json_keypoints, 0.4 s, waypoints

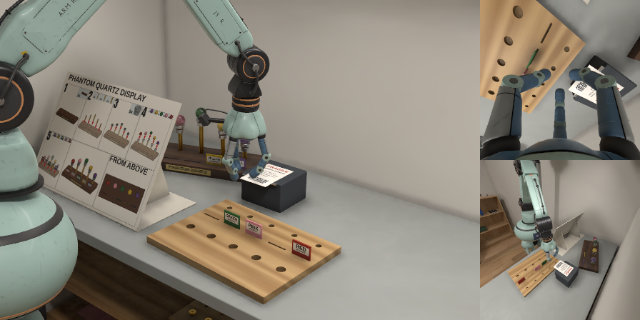R 433 -193 121, 0 5 -100, 100 3 0, 34, tips 0 -25 147, 22 13 146, -21 12 146. Base. Camera -584 -999 683, 72 58 -38, 63 -78 1
{"arm": {"points": [433.2, -198.7, 241.2, 406.0, -193.4, 121.3, 460.1, -192.0, 121.3], "thumb": [0.0, -25.3, 146.7], "index": [21.7, 12.6, 146.3], "middle": [-21.5, 12.2, 146.2]}, "base": [0.0, 0.0, 0.000]}

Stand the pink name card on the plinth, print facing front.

{"arm": {"points": [378.4, -267.2, 225.5, 351.8, -265.2, 105.4, 405.9, -268.3, 105.6], "thumb": [0.0, -25.8, 146.3], "index": [21.0, 12.1, 146.3], "middle": [-21.1, 12.2, 146.4]}}
